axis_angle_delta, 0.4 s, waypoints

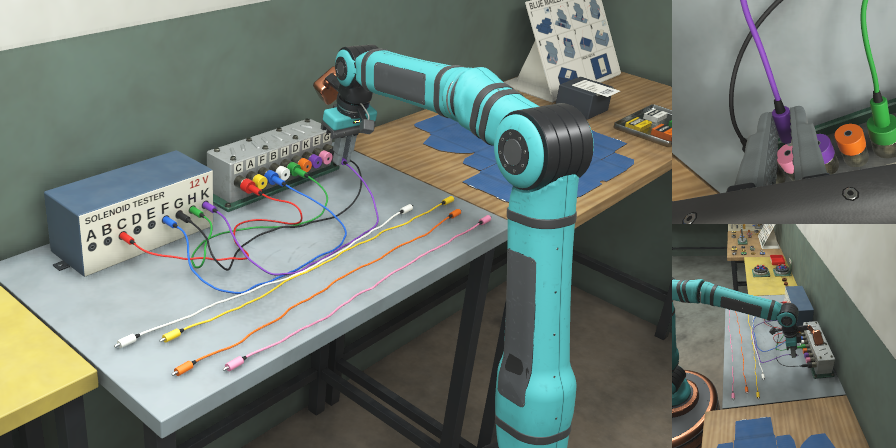R 660 -361 90, 16 -8 -98, 42 91 0, 13. Camera -126 1131 865, 41 -77 -49, -86 -50 6

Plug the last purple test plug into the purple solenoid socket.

position: 2.8 0.6 -2.4; rotation: 0.02 0.01 1.00 10.8; gripper: 0.0
